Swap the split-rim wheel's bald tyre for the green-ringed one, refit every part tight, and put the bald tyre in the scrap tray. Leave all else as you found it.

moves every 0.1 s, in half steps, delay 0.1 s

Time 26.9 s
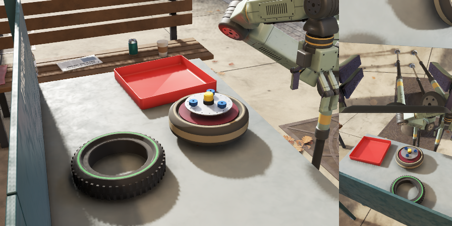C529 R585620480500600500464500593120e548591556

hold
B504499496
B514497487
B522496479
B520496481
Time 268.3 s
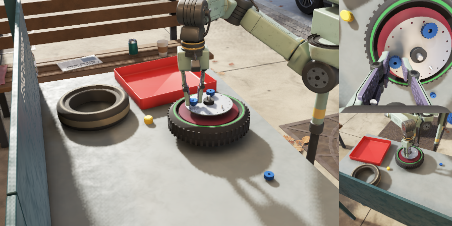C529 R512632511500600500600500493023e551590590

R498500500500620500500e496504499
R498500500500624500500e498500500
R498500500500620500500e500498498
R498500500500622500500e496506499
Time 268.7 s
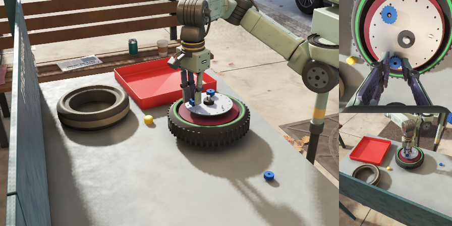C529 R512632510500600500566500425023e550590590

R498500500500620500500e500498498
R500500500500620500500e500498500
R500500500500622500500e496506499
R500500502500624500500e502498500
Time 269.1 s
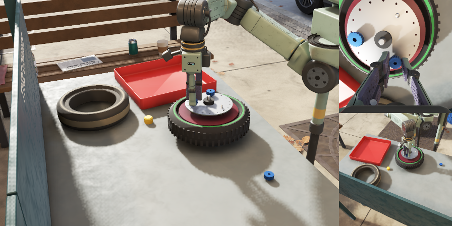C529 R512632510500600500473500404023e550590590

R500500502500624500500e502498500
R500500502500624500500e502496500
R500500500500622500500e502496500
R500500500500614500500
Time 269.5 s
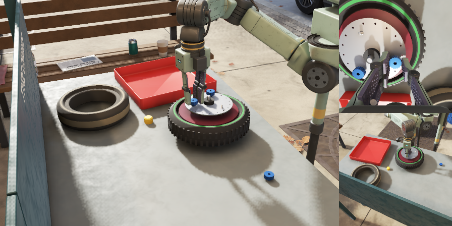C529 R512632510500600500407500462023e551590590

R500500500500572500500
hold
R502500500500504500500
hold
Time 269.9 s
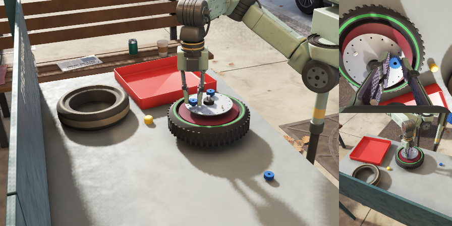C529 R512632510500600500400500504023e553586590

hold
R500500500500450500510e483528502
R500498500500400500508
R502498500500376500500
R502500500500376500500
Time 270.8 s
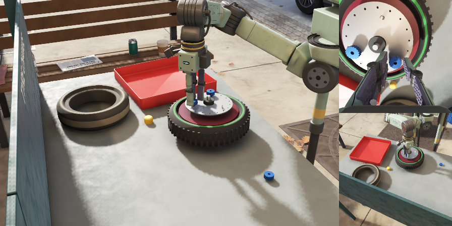C529 R512631510500600500464500407031e545599590

R500500500500378500500e502494499
R500500500500376500500e498504500
R500500500500378500500e502498500
R500500500500376500500e502496500
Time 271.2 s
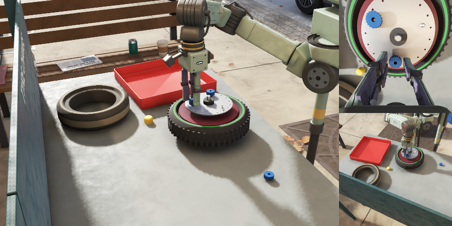C529 R512632510500600500540500408031e545599589

R500500500500380500500e502496500
R500500500500378500500e498506501
R500500500500378500500e498506501
R500500500500380500500e502498500
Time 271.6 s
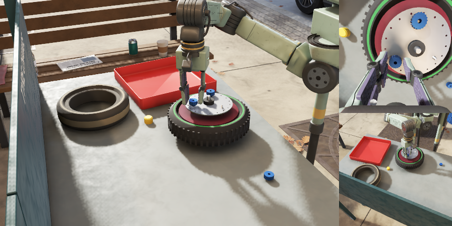C529 R512632510500600500599500486031e545598589

R500500500500380500500e500502500
R500500500500378500500e503496503
R500500500498380500500e500502502
R500500500500378500500e502496500
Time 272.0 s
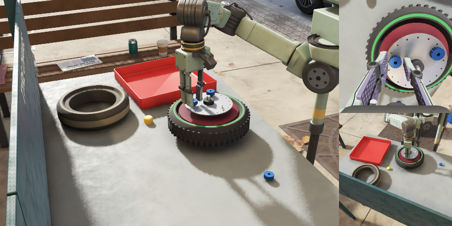C529 R512632510500600500573500568031e546598589

R500502500500378500500e502498500
R500502500500376500500e500500500
R500500500500378500500e502496500
R500500500500396500486e500498500
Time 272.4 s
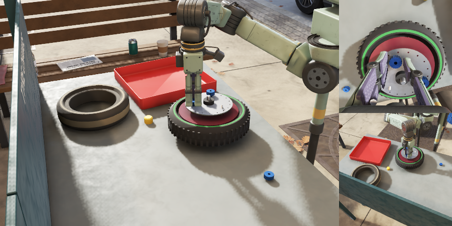C529 R512632510500600500492500600031e546598590

R500500500500480500500
R500500500500570500500
R500500500500612500500e526454502
R500500498500620500500
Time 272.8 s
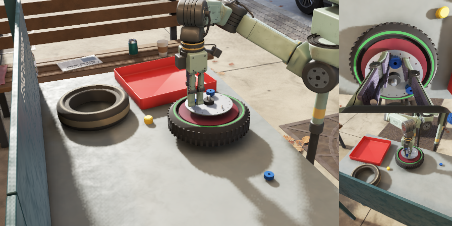C529 R512632511500600500473500596024e547595590

R500500498500624500500e513476499
R500500498500620500492e500500500
R500500498500622500500e500502500
R500500498500622500500e498504500
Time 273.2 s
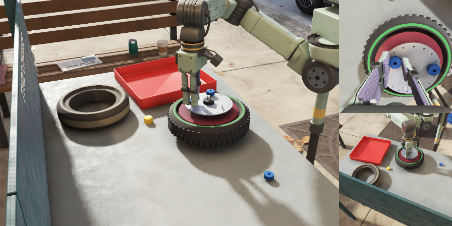C529 R512632511500600500558500581023e550590590

R500500498500624500500e498502500
R499500498500620500500e500498500
R498500500500622500500e498502500
R498500500500620500500e500500500
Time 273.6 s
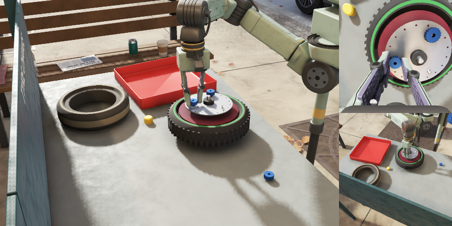C529 R512632511500600500600500505023e550590590

R498500500500620500500e500500500
R498500500500622500500e496506499
R498500500500624500500e500500500
R498500500500624500500e500498500
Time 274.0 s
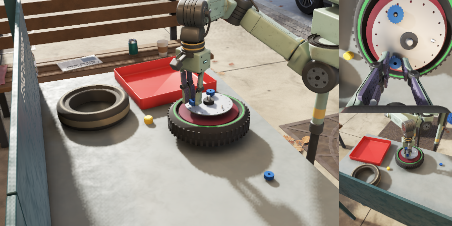C529 R512632510500600500567500426023e550590590

R498500500500624500500e496506499
R500500500500622500500e500498498
R500500500500622500500e500500500
R500500502500624500500e498504500
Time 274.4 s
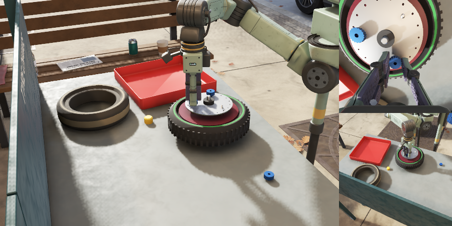C529 R512632510500600500484500401023e550590590

R500500502500622500500e500498498
R500500502500622500500e500500500
R500500500500620500500e506488499
R500500500500614498500
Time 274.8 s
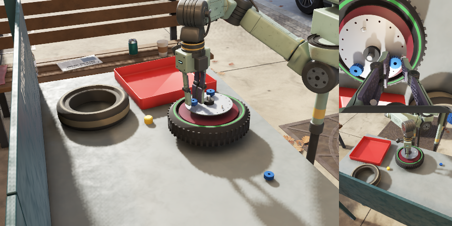C529 R512632510500600500412500452023e550590590

R500500500500570500500
R502500500500528500500
hold
hold
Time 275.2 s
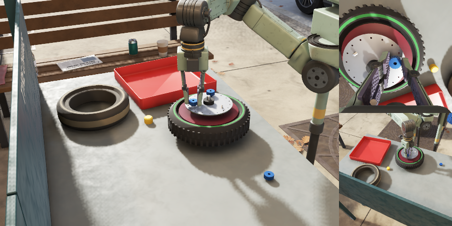C529 R512632510500600500400500505023e553585590

R502498500500448500510
R502496500500398500508e471546501
R500496500500378498500
R498500500500378500500
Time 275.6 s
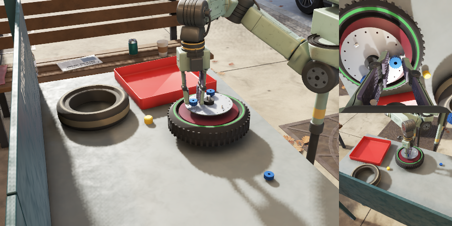C529 R512632510500600500404500470029e551590590

R500502500500378500500
R502500500500378500500e486524497
R500500500500380500500e493510496
R498500500500380502500e500500500
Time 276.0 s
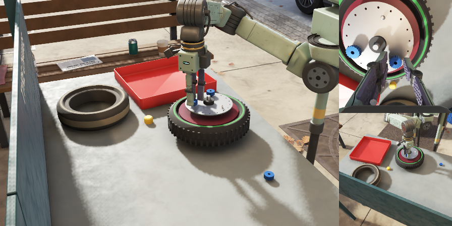C529 R512632510501600500454500411031e546598590

R500500500500378500500e502496500
R500500500500378500500e500498498
R500500500500378500500e502496500
R500500500500378500500e500502500
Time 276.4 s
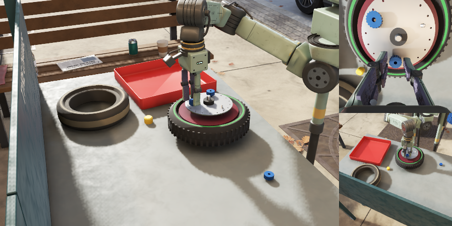C529 R512632510500600500550500414031e545598589

R500500500500378500500e502496500
R500500500500376500500e496508499
R500498500500378500500e500502502
R500500500498380500500e500502502
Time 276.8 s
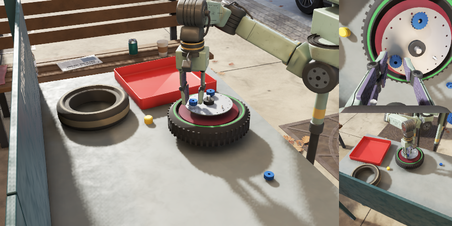C529 R512631510500600500599500486031e545599589

R500500500498378500500e501498502
R500500500500378500500e502496500
R500500500500380500500e500502500
R500500500500380500500e502498500
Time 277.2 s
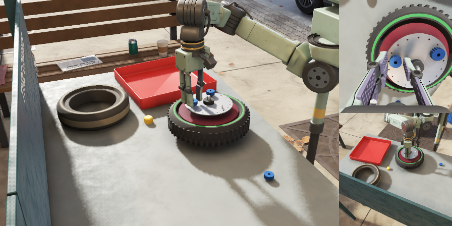C529 R512632510500600500572500569031e545598590

R500502500500378500500e500502500
R500502500500378500500e502498500
R500502500500376500500e496508499
R500500500500394500486e501498502
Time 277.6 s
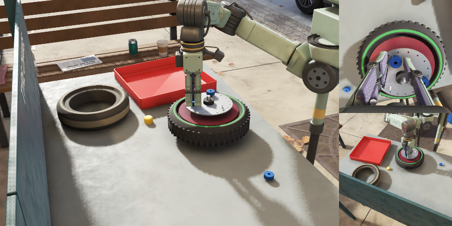C529 R512632510500600500493500600031e546599589

R500502500500478500500e514474503
R500500500500566500500
R500500500500614500500
R500500498500620500500e516470500
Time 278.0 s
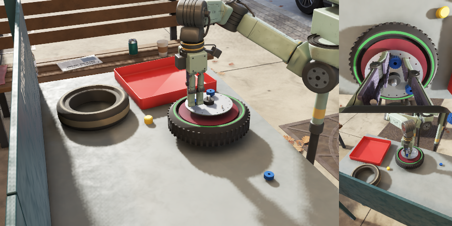C529 R512632511500600500464500593024e548594590

R500500498500622500492e510484500
R500500498500620500500e502498500
R500500498500620500500e498502500
R500500498500620500500e502496500
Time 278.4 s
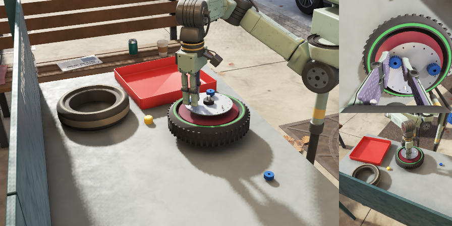C529 R512632511500600500559500581023e550590590

R500500498500620500500e500500500
R500500498500622500500e498502500
R499500498500620500500e499500498
R498500500500622500500e499500498
